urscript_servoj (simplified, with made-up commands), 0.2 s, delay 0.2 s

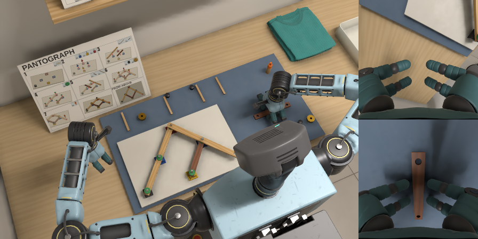R joints 88 70 -112 118 -103 70 -129, 390 -281 830, 0 0 -100, 100 0 0, 28, tips 19 -22 109, 19 22 109, -19 23 110, -19 -22 109. L joints 91 84 -91 110 -90 90 -130, 415 398 958, 0 0 -100, -91 -41 -1, 24, tips 19 20 109, 19 -20 109, -19 -20 109, -19 20 109. Torso joints 690. Base. Camera -139 309 2242, 41 -16 -90, -39 -92 -1
right: servoj([1.5421, 1.2136, -1.9602, 2.0657, -1.7891, 1.2148, -2.2481])
right: rq_move(191)
right: set_thumb([0.019, -0.022, 0.109])
right: set_index([0.019, 0.022, 0.109])
right: set_middle([-0.019, 0.023, 0.110])
right: set_ring([-0.019, -0.022, 0.109])
left: servoj([1.5916, 1.4678, -1.5882, 1.9253, -1.5742, 1.5687, -2.2671])
left: rq_move(200)
left: set_thumb([0.019, 0.020, 0.109])
left: set_index([0.019, -0.020, 0.109])
left: set_middle([-0.019, -0.020, 0.109])
left: set_ring([-0.019, 0.020, 0.109])
set_torso([0.690])
set_base([0.000, 0.000, 0.0000])

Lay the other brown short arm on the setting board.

right: servoj([1.5414, 1.2143, -1.9606, 2.0659, -1.7901, 1.2134, -2.2475])
right: rq_move(214)
right: set_thumb([0.019, -0.017, 0.110])
right: set_index([0.019, 0.017, 0.109])
right: set_middle([-0.019, 0.018, 0.110])
right: set_ring([-0.019, -0.017, 0.109])
left: rq_move(199)
left: set_ring([-0.019, 0.019, 0.108])
set_base([0.000, 0.000, 0.0001])
